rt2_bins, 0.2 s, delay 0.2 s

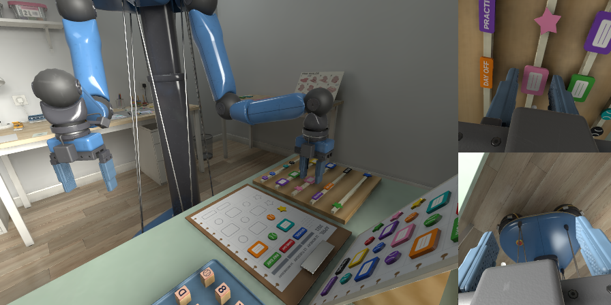R 500 -27 117, 0 0 -100, 0 -100 0, 94. L 339 545 37, 0 0 -100, -70 -71 0, 38. Base. Camera 936 339 362, -93 -6 -37, -5 100 -5

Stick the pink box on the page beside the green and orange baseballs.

0 128 128 128 128 128 128 0 128 128 128 128 128 127 152 128 128 128
